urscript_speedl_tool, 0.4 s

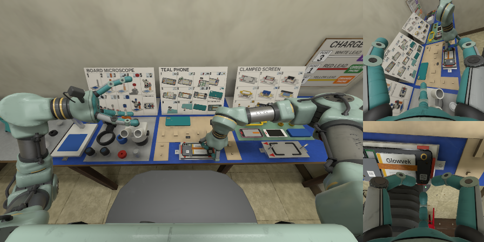R 149 546 281, -1 100 1, 89 1 -45, 34, tips 0 -25 133, 22 13 133, -21 12 133. L -168 268 301, 90 26 36, 38 -3 -92, 142, tips 0 82 147, 71 -41 147, -71 -41 147. Base. Head 0 49. Camera 599, 0 75 66, 100 0 0

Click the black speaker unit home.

speedl(in_tool([0.018, -0.010, 0.019, -0.02, -0.01, -0.01]), a=5) # right
rq_move(208) # right
set_thumb([0.000, 0.011, 0.000]) # right
set_index([-0.011, -0.006, 0.000]) # right
set_middle([0.010, -0.004, 0.001]) # right
speedl(in_tool([0.000, 0.000, 0.000, 0.00, 0.00, 0.00]), a=5) # left
rq_move(0) # left
set_thumb([0.000, 0.000, 0.000]) # left
set_index([0.000, 0.000, 0.000]) # left
set_middle([0.000, 0.000, 0.000]) # left
set_base([0.000, 0.000, 0.000])
set_head([0.00, 0.00])
